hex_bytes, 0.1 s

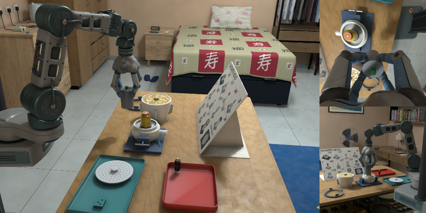R -131 483 1208, 0 100 1, -70 0 71, 47, tips 0 -32 157, 33 0 158, 0 34 158, -34 0 157. Base. Camera 675, 0 41 91, 100 -1 0

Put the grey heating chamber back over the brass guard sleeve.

7F96EE790800800800CC4800800800800800800800800800800800800800800800
